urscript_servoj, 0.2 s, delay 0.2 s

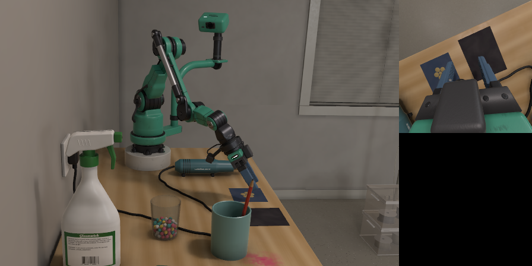R joints 15 33 140 24 65 -53, 417 -47 70, 50 24 -83, 51 -86 6, 46. Camera 956 -952 489, -60 75 -27, 78 63 4
servoj([0.2680, 0.5823, 2.4395, 0.4148, 1.1361, -0.9184])
rq_move(100)

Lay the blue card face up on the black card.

servoj([0.1617, 0.5277, 2.5150, 0.3049, 1.3237, -0.9454])
rq_move(90)
